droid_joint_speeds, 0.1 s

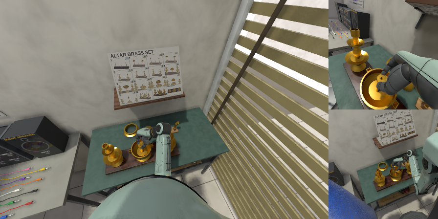R joints 13 6 111 41 -99 -26, 516 62 184, -21 31 -93, 84 55 0, 13, tips 19 34 149, 21 77 150, 8 54 76, -14 51 67. Torso joints 755. Base. Head -12 46. Camera 109 -17 936, 67 -15 -72, -21 -98 0

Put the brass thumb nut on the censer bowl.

[0.01, -0.01, -0.05, -0.01, 0.04, -0.04, 1.00, 0.000, 0.000, 0.000, 0.000, 0.000, 0.000, 0.000, 0.000, 0.000, 0.000, 0.000, 0.000, 0.000, 0.000, 0.000, 0.00, 0.00, 0.00]
